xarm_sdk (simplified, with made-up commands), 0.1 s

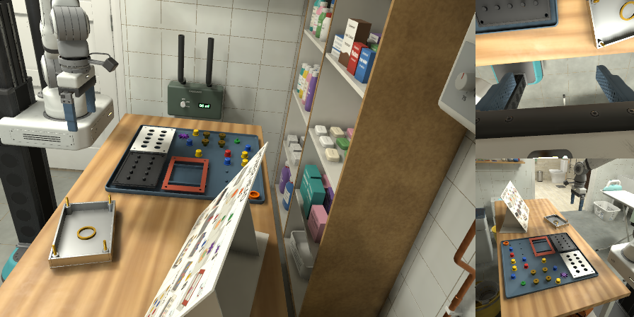R 280 -381 224, 0 0 -100, 0 -100 0, 110. Base. Camera 643 -1196 614, 4 86 -50, 99 1 10
arm.set_servo_cartesian([280.2, -380.7, 223.6, -180.0, 0.0, 0.0])
arm.set_gripper_position(850)
base.move(0.0, 0.0, 0.0)

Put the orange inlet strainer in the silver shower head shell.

arm.set_servo_cartesian([296.7, -379.7, 219.5, -180.0, 0.0, -1.5])
arm.set_gripper_position(541)
